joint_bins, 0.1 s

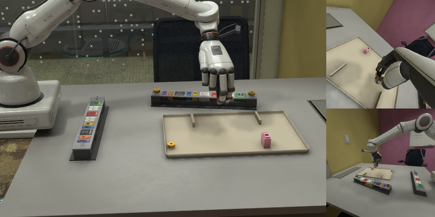R joints -1 46 66 -64 83 77, 773 -123 124, 0 0 -100, 9 -100 0, 16, tips 21 47 176, 34 84 178, 9 85 178, -15 60 80, -31 59 72. Torso joints 451. Base. Camera 443 -1548 741, 8 91 -41, 100 -10 -2

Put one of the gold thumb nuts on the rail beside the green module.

128 127 129 128 128 128 4 128 128 128 128 128 128 128 128 128 128 128 128 128 128 128 128 125 128 128
